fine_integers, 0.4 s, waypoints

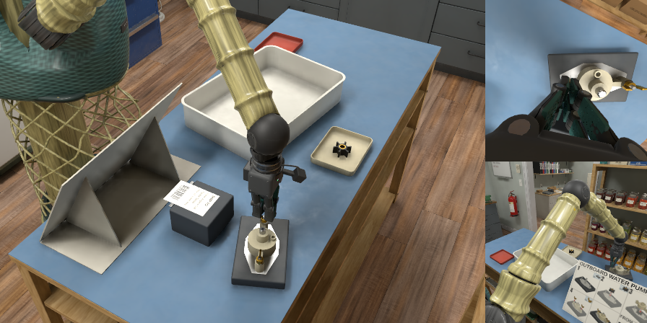R 731 -649 91, 0 1 -100, -28 -96 -1, 3. Base. Camera 798 -1484 989, -11 74 -67, 99 14 0
73097,-64930,9072,-31045,4396,90,322,0,0,0

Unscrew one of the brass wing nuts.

73010,-64900,9104,-30083,-8696,-19,1,8,0,-2
